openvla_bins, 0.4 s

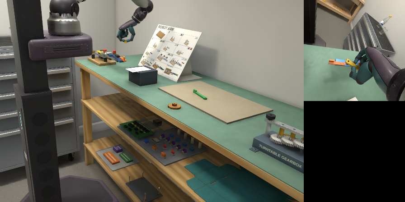R -154 -342 1642, -6 93 36, -100 -4 -6, 3, tips 18 33 107, 19 57 107, 7 45 63, -10 43 56, -22 42 51. Base. Camera 1301, 4 -93 -36

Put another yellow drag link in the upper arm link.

87 116 156 132 76 108 0 128 128 128 128 128 128 128 128 128 128 128 128 128 128 128 128 128 128
